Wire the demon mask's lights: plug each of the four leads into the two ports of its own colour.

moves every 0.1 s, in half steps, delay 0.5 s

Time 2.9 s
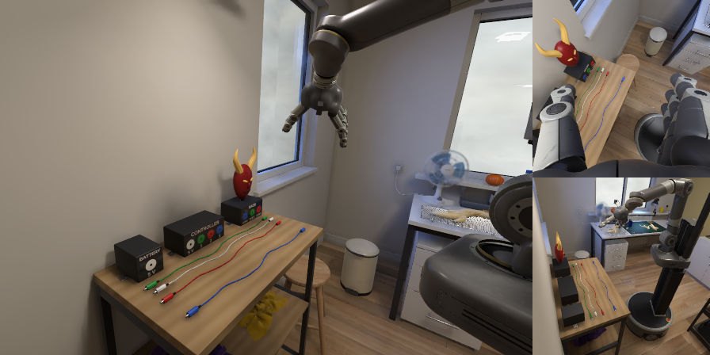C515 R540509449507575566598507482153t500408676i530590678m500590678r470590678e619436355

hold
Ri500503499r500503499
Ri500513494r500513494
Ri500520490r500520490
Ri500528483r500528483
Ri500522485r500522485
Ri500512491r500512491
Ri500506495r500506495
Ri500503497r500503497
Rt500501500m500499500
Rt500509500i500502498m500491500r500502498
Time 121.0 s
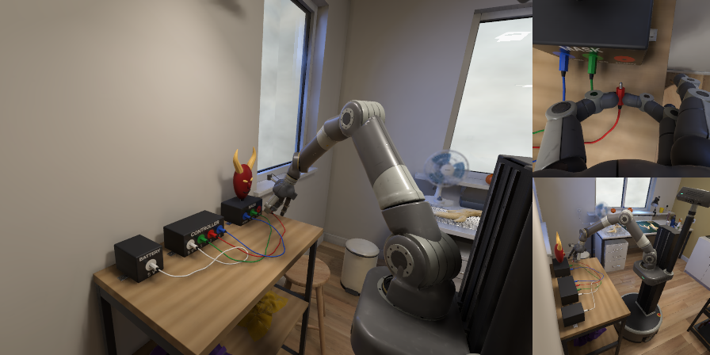C515 R510610521456589508548516586005t500484657i530595676m500512659r470595677e570499435

R479502513489500480500
R482500510494500487500
R487500506
R489500506
R491500505
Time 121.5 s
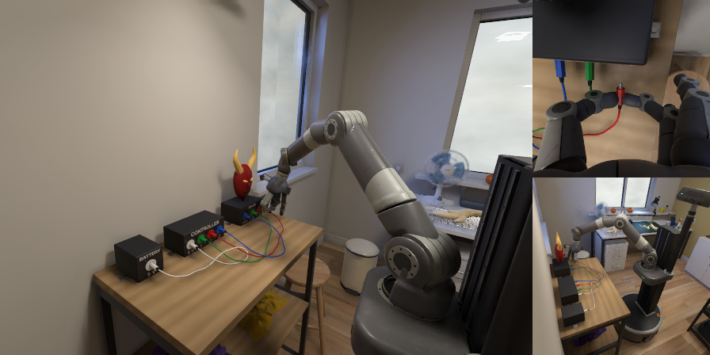C515 R507610523473596496551518584005t500484657i530595676m500512659r470595677e559507440

R493500504
R493500504
R491498505
R489498506
R489498506
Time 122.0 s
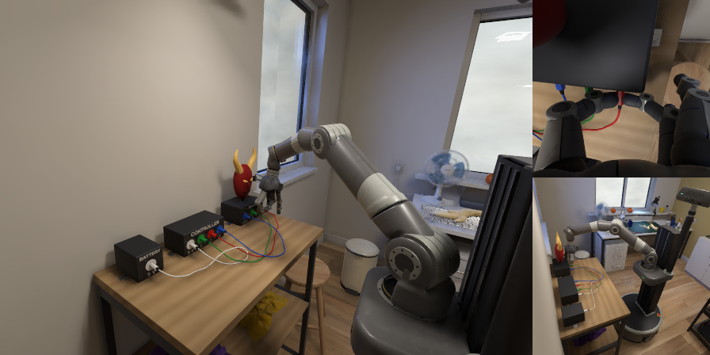C515 R503611525483598490553517583005t500484657i530595676m500512659r470595677e552517444

R487498506
R486498509
R484498510
R486500509
R486498509
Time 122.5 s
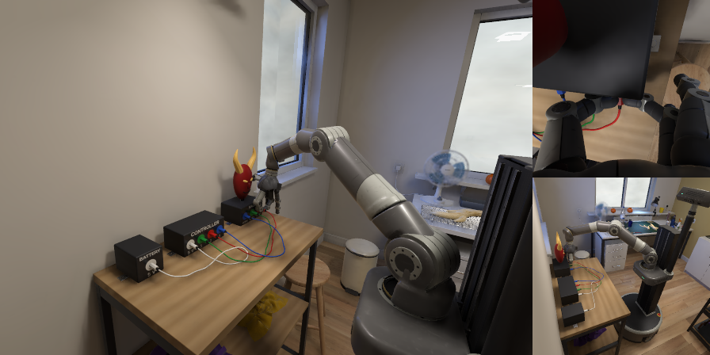C515 R502611526484598490553517583005t500484657i530595676m500512659r470595677e551519445

R482498510
hold
hold
R491498505
R498498501
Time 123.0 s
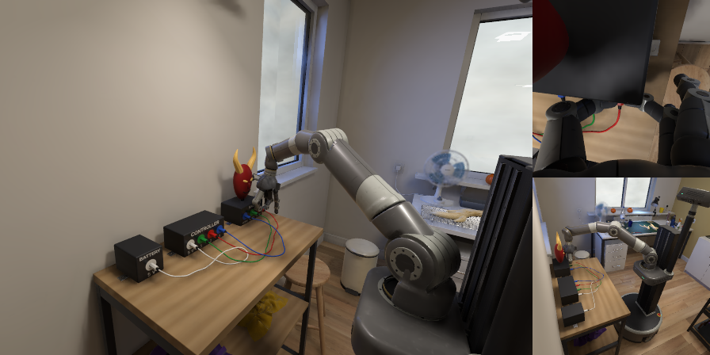C515 R501611527483598490554517583005t500484657i530595676m500512659r470595677e550521446

R502498499
R503498497
R503498497
hold
hold
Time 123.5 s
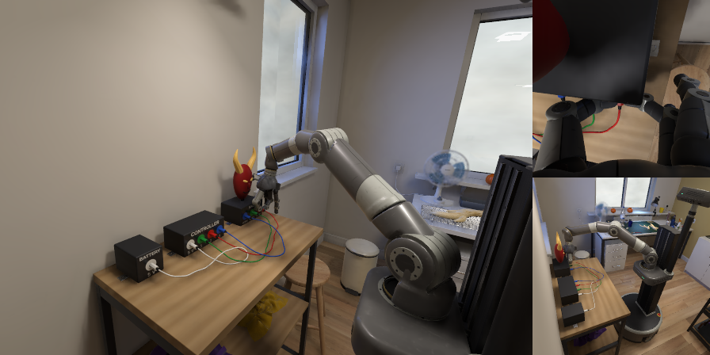C515 R500611527483598490553517583005t500484657i530595676m500512659r470595677e551520446

R500498500t500509495m500484491
Rt500501500m500499500
R500500500t500499500m500501500
Rt500497499m500502499
Rt500496499m500503499
R500500500t500495500i500508496m500506500r500509496
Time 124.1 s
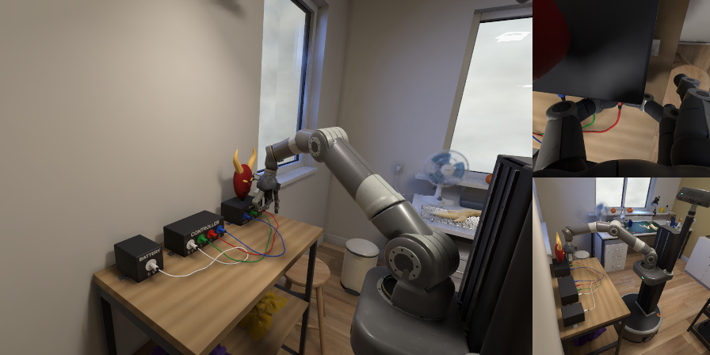C515 R501611527483598490553517583005t500484657i530595676m500512660r470595677e551519446

Rt500495500i500517491r500517491
R503492497t500499501i500523486r500517490
R511482494i500516489m500501500r500514491
R518466485507500502500i500512491r500512491
R522452471516502503500i500508493r500511491
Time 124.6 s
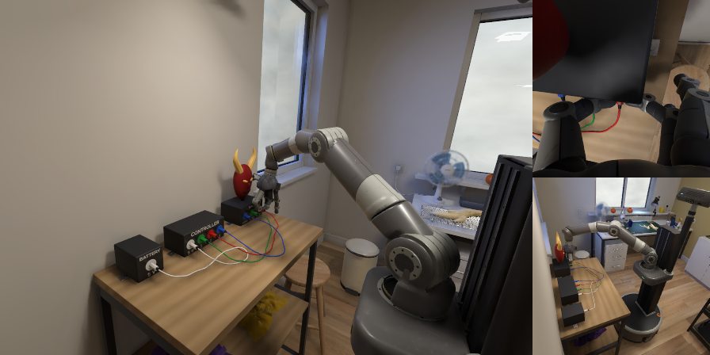C515 R501611527483598490553517583012t500480657i530595676m500515660r470595677e551519446

R517448456523502505500t500491500i500506495m500509500r500506495
R510456448527502506500t500484502m500517503r500505496e536408412
R505462446530502507500t500482509i500505496m500521512r500505496
R501462434532502508500t500484512m500516512
R497464423532504508500i500502498
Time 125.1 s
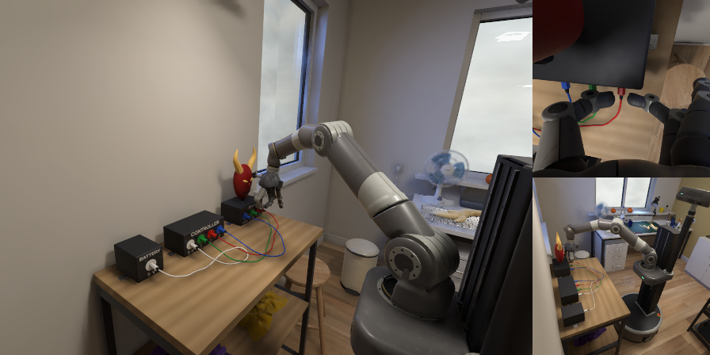C515 R504606525482598494553515583018t500478658i530620661m500520660r470618663e553514443

R494464413530504509500
R490462408522502507500r500501499
R491460404512500504500t500498501
R490460402503500503500t500500499
R489460405494498502500t500501499
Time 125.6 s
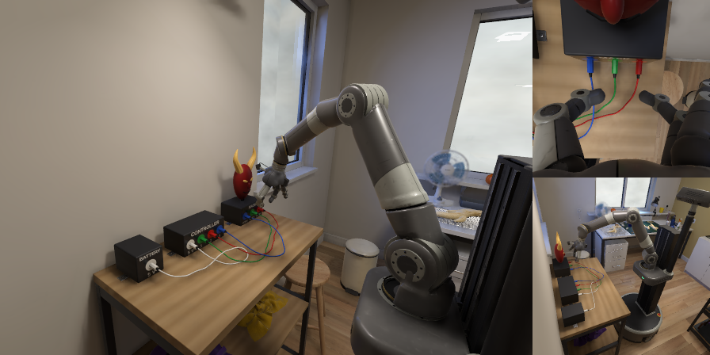C515 R505594509475594522555495583060t500459667i530625657m500542671r470624658e562490417

R489460413492498501500t500501499
R491464423492498501500
R492472433492498501500t500499500
R493476448493498498500
R494484464495500497500
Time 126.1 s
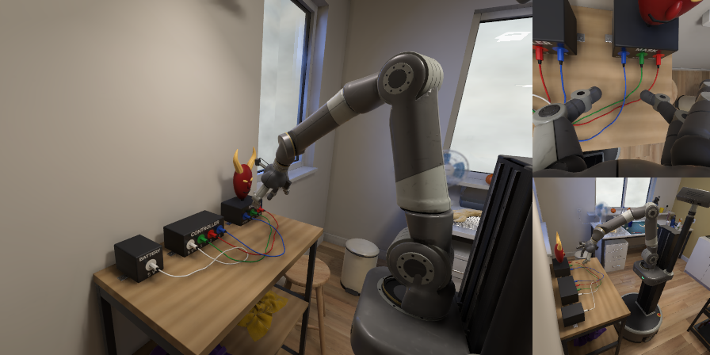C515 R502582483470588536557486581065t500455671i530624657m500543673r470625657e576477391

R496490476496500499500
R499494485
R500496494
hold
hold
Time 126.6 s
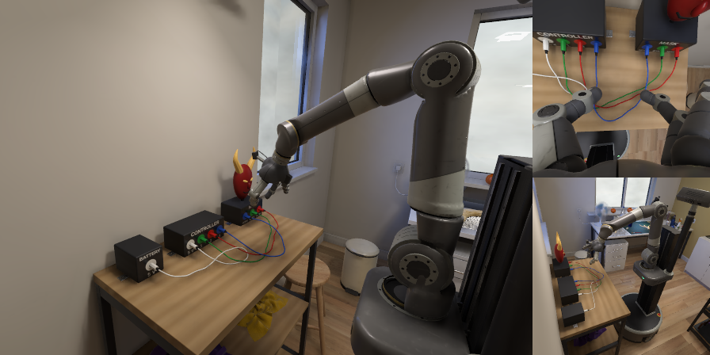C515 R500574464469590531556491582065t500455670i530624657m500543673r470625657e587475380

hold
hold
hold
hold
hold
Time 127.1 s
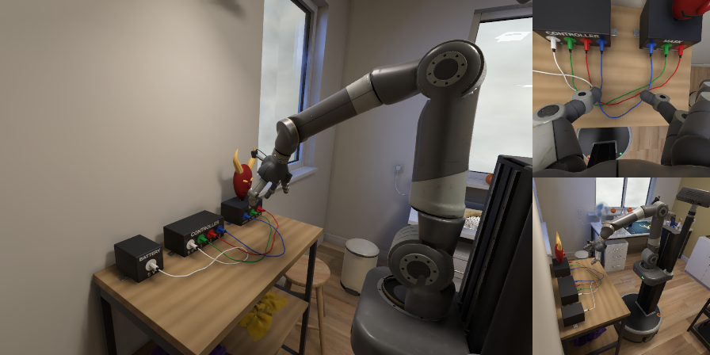C515 R500573462469590529556492583065t500455670i530624657m500543673r470625657e589475379

hold
hold
hold
hold
hold
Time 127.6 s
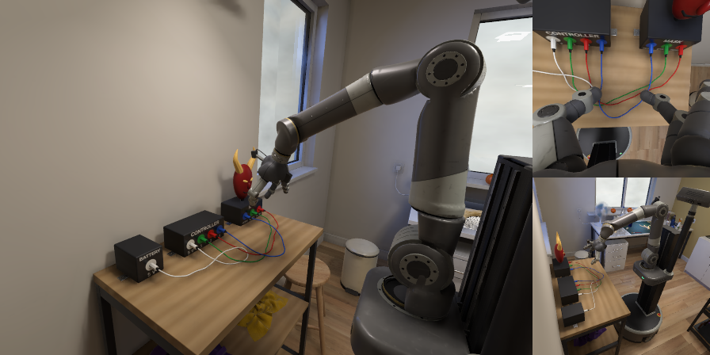C515 R500573462469590529556492583065t500455670i530624657m500543673r470625657e589475379

done
